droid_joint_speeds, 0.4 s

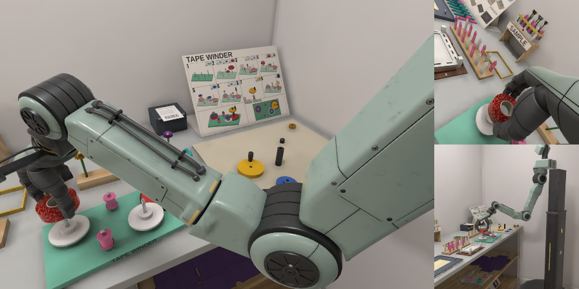R joints -59 17 99 -9 -81 13, 405 509 116, 0 0 -100, 71 70 0, 62, tips 19 16 149, 30 97 150, 8 98 149, -14 49 77. Torso joints 737. Base. Camera -12 271 483, 82 -18 -54, -21 -98 0

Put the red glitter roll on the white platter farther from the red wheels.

[0.00, -0.05, -0.11, 0.00, 0.16, 0.02, 0.48, 0.000, 0.000, 0.000, 0.000, 0.000, 0.000, 0.000, 0.000, 0.000, 0.000, 0.000, 0.003, 0.000, 0.000, 0.000, 0.000]
